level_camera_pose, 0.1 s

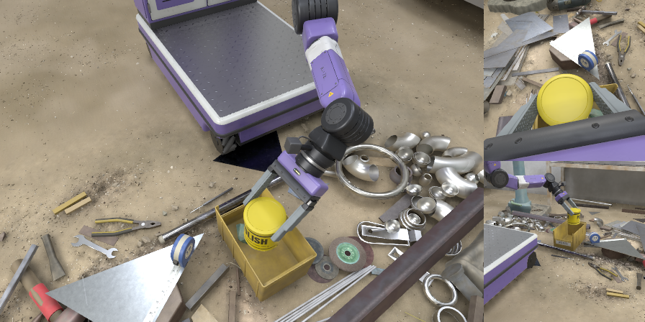R 49 613 342, -59 71 -39, -56 0 83, 91. Camera 841, 0 78 63, 100 0 0
R512653336441571461444500583091

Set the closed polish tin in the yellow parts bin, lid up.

R512659336441571461444500583080
